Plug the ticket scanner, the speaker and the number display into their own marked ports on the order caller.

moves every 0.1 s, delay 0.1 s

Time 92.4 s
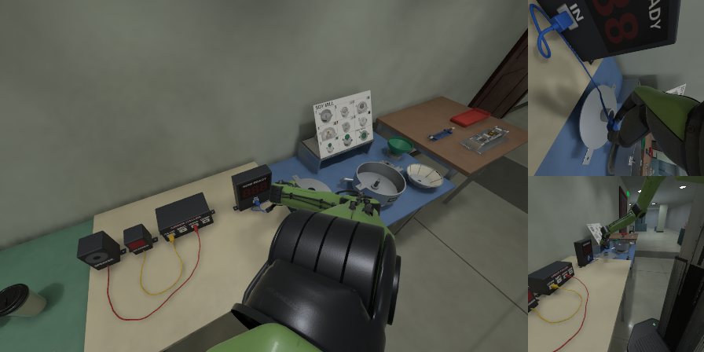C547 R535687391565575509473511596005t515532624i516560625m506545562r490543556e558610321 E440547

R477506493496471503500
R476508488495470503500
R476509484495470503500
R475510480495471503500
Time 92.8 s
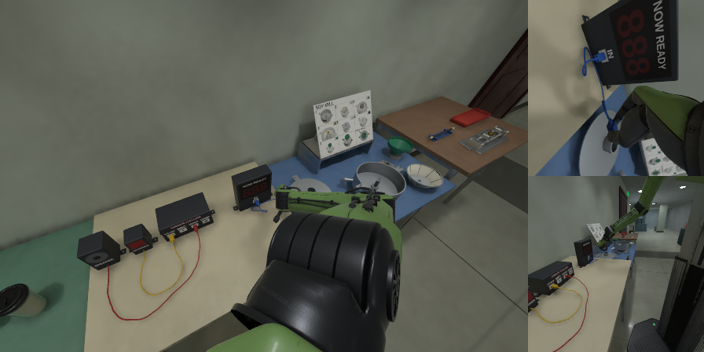C547 R523691387552579532432516571005t515532624i516560625m506545562r490543556e564606319 E440547

R474512477496471503500
R474514475497471503500
R475514473498471503500
R474514472500471504500
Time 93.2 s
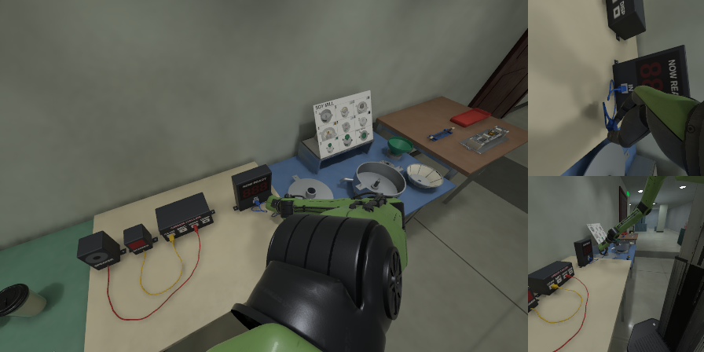C547 R512696377532582547408515537005t515532624i516560625m506545562r490543556e567607315 E440547

R474513472503471505500
R473511471505471506500
R474507472507473506500
R479503477508479506500
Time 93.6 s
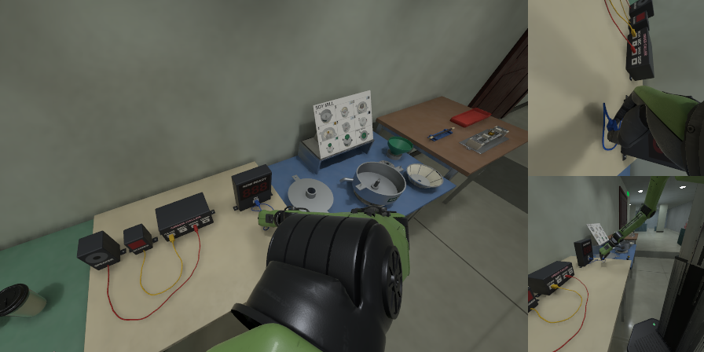C547 R501700367507580560400507503005t515532624i516560625m506545562r490543556e568612307 E440547

R485501484506485504500
R493500491503492503500
hold
R500499500500500500500
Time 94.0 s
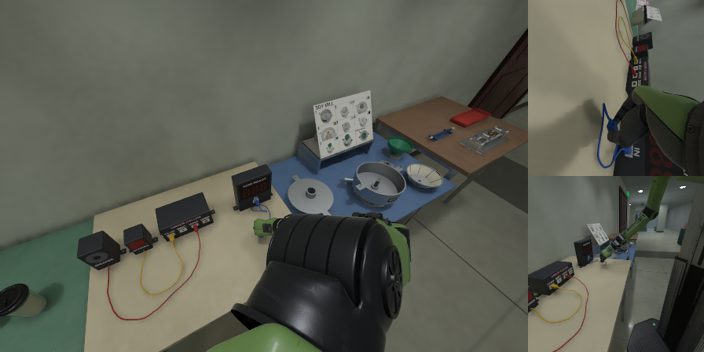C547 R496700363495576565401502489005t515532624i516560625m506545562r490543556e568614304 E440547

hold
hold
R500500499
B500500508
B500500523
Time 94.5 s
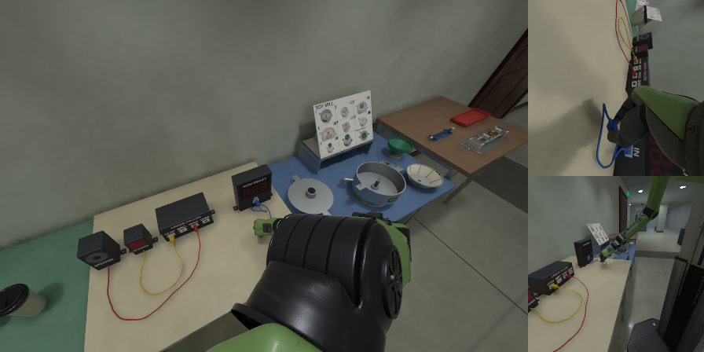C547 R496700363495576565401503490005t515532624i516560625m506545562r490543556e568614304 E440547

R499500500 B500500541
R498500500 B500500555
B500500565
R498499500 B500500572
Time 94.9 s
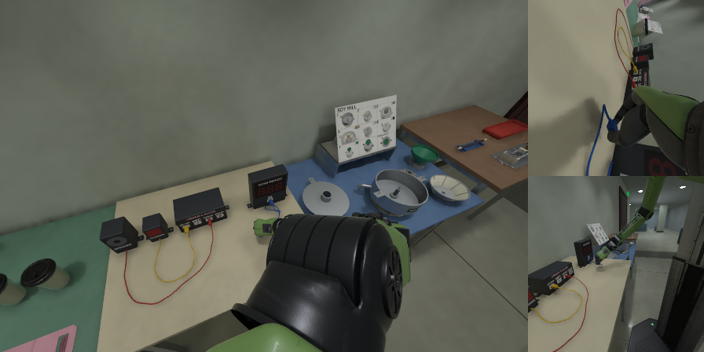C547 R496700363495576565401503490005t515532624i516560625m506545562r490543556e568614304 E440547

B500500573
B500500571
B500500563
B500500552
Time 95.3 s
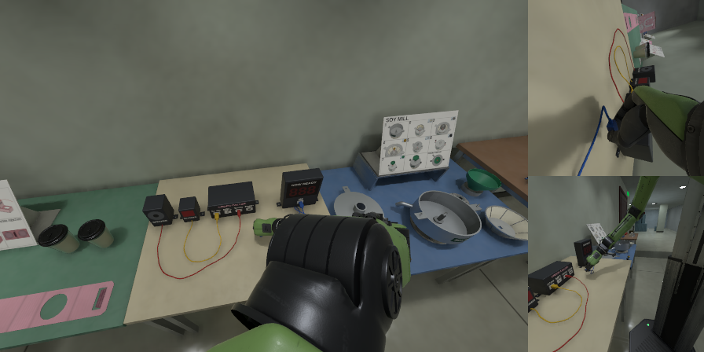C547 R496700363495576565401503490005t515532624i516560625m506545562r490543556e568614304 E440547

R501500499 B500500538
B500500521
R502500500
hold
